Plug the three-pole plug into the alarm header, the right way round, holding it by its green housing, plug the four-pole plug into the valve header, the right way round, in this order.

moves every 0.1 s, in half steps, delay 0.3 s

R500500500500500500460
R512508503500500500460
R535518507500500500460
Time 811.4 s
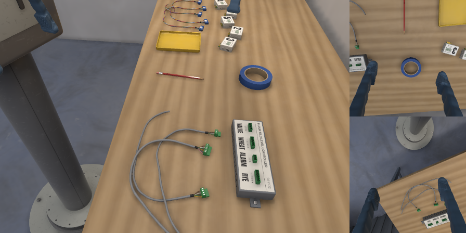C546 R432564352500600500534500594124e390519282 L543578439500600500534500594124e464495415

R570536515500498498500
R605554524500498496500
R627568530497496494500
R638576531497496492500
R640578531499496490500
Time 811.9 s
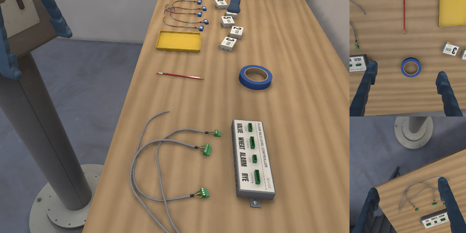C546 R439568354500600500533500594124e394520284 L543578439500600500534500594124e464495415

R642580531499494488460
R642582531499494486460
R640584531497494486460e574554561
R637586529497492486462e571560566
R637588529496492484500
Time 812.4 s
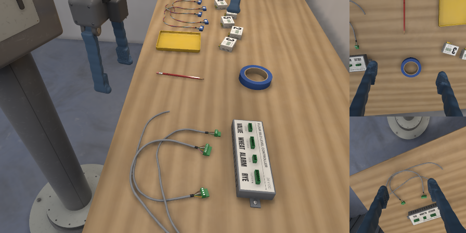C546 R470585361504600499530500595083e413527295 L543578439500600500534500594124e464495415

R635590529496492482500
R631594530496490482500
R627600528496490482500
R625604526496490482500
R611608524496490482500
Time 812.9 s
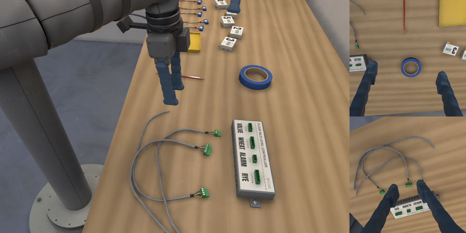C546 R501605368513599497525500597039e429539311 L543578439500600500534500594124e464495415

R592610521496492484500
R564598514497494488500
R537574509e507558533
R518544502
hold
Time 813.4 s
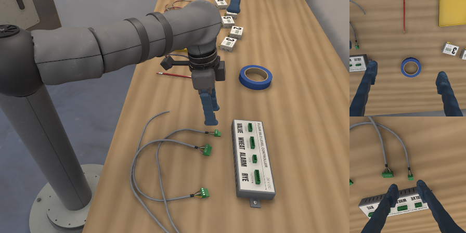C546 R525629373523597496518500598039e439555331 L543578439500600500534500594124e464495415

hold
hold
hold
R498512500
R498526500
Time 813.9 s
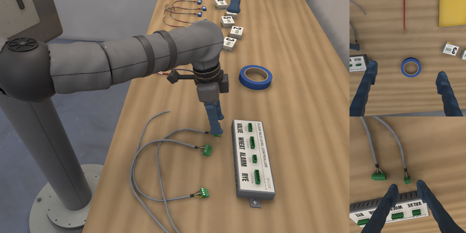C546 R528637374525597495517500599039e440563336 L543578439500600500534500594124e464495415

R498538500500502500500
R498540500
R498534500
R498522500
R500512500
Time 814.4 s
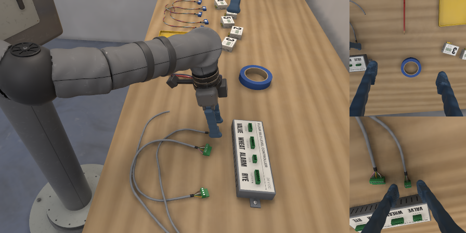C546 R528641374525597495517500598039e440565336 L543578439500600500534500594124e464495415

hold
hold
hold
R500500500500500500461
hold
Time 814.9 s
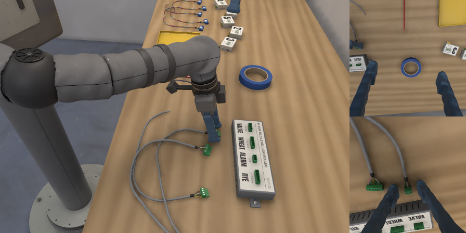C546 R528645374525597495518500598039e440568336 L543578439500600500534500594124e464495415

hold
hold
hold
hold
hold
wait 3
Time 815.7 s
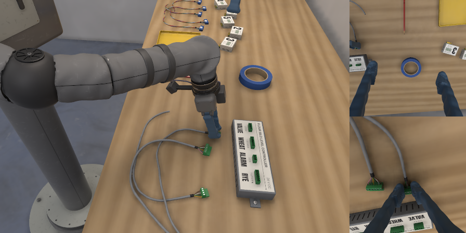C546 R528645374525597495518500598013e440568336 L543578439500600500534500594124e464495415

R500500502e500492498
Re504476502
Re507460505
Re507450509
Re505448512
Re506444518
Re506430526
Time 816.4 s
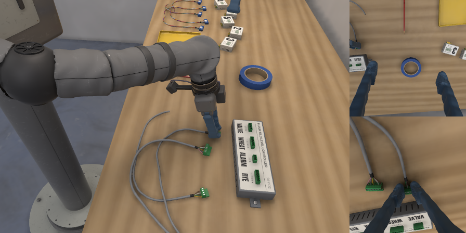C546 R528645374525597495518501598013e440565337 L543578439500600500534500594124e464495415

R500498500e509414535
R504482500504500498500
R510462497508502495500
R517444490525508490500e487460445
R519438492549514483500
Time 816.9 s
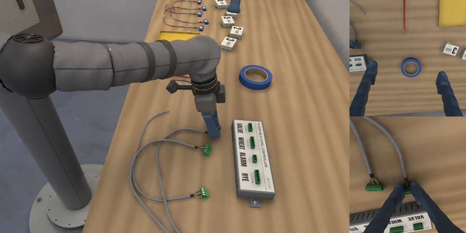C546 R528645375525597496517500599013e441561338 L543578439500600500534500594124e464495415

R523442490564522480500
R523448488573528481500
R521458486573534485500
R520464482571538487500
R518468482571540489500
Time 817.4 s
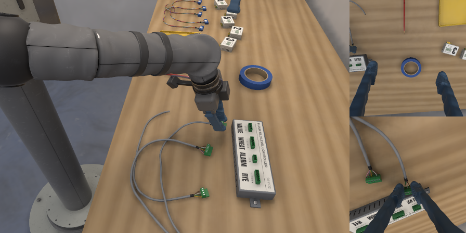C546 R531635374534593515524476594013e438550327 L543578439500600500534500594124e464495415

R518472480569540491500
R518476480570542493500
R518478480568544496500
R518480478568544498500
R518482478568544500500
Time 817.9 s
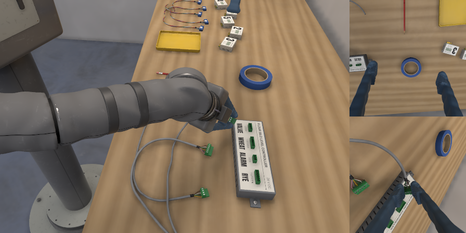C546 R536627370552571548542430557013e427564305 L543578439500600500534500594124e464495415

R516484476568544502500
R516486476567546504500e466552485
R516488474567546504500e477524486
R516488478567546506500e495484488
R516490474565546506500e511456491
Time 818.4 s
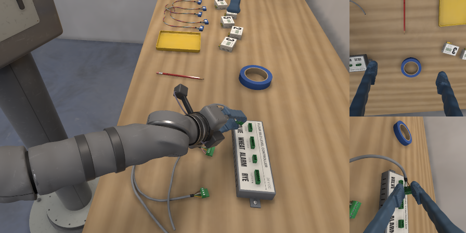C546 R540622366570542557552415498013e417582298 L543578439500600500534500594124e464495415

R515490472563546508500e518454498
R517494468563548510500
R517498464561550512500
R517502466560552514500
R515506466558554515500
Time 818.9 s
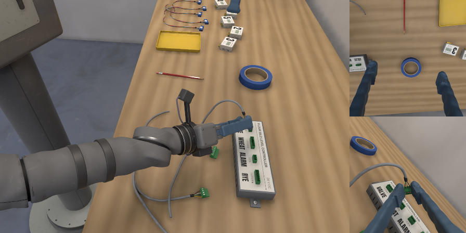C546 R543619360588519544545434440013e416579296 L543578439500600500534500594124e464495415

R513512467558556517500
R513518465556556517500
R511524467546550516500
R507530471534540515500
R504528478521526510500
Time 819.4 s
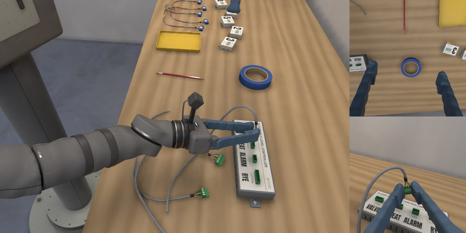C546 R547620352598515514518475405013e418581299 L543578439500600500534500594124e464495415

R501522486
R499512494
hold
hold
hold
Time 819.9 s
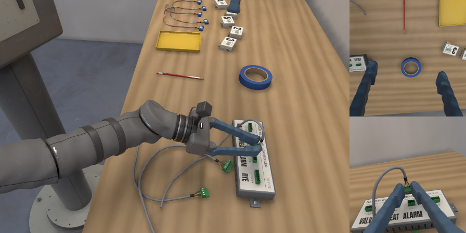C546 R548625346597524492492500400013e420587304 L543578439500600500534500594124e464495415

R500512500
R500524500
R500528500502500500500
R500522500
hold
hold
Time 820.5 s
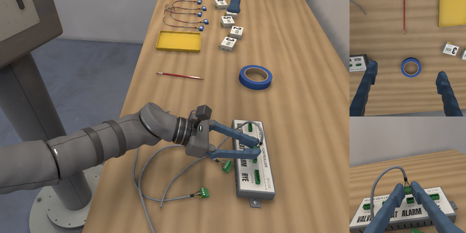C546 R548628346597524492492501400013e420589305 L543578439500600500534500594124e464495415

hold
R500500500
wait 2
R500502500
R500506500
R498508500
R500508500
R500508500
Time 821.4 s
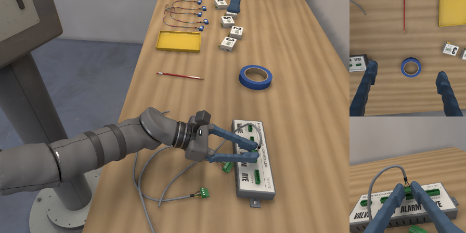C546 R548631346597524492492501400013e419591306 L543578439500600500534500594124e464495415

R502510500
hold
hold
R502506500500500502500
hold
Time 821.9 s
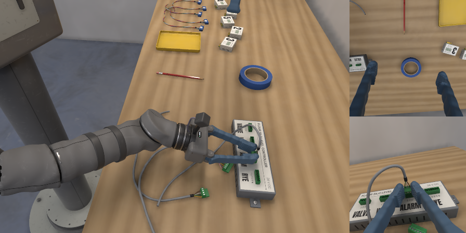C546 R548632346597524492491501400013e419592306 L543578439500600500534500594124e464495415

hold
R502508500
R504512500
R506514499
R506518499
R508520499
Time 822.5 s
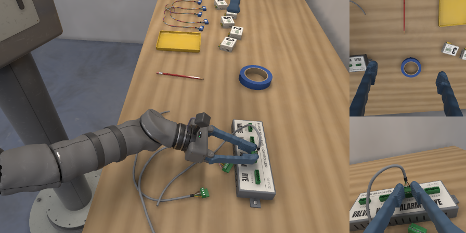C546 R548632346597524492491501400013e419592306 L542578439500600500534500594124e464495415

R510522499
hold
hold
hold
R510520499
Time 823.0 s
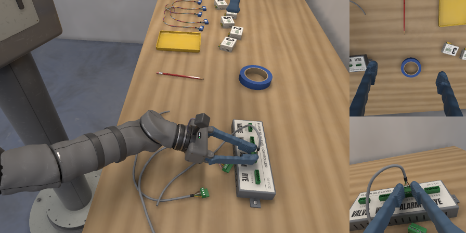C546 R548633346597524492491501400013e419592307 L542578439500600500534500594124e464495415

R510522499
hold
hold
hold
hold
R504508500
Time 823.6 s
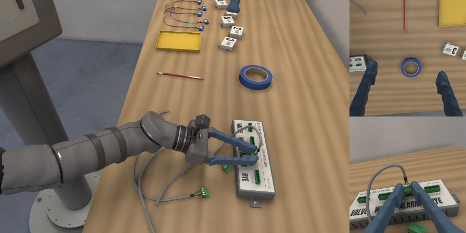C546 R548634346597524492491501400014e419593307 L542578439500600500534500594124e464495415

R500500500
R500498500
R498494502
hold
L500500500
hold
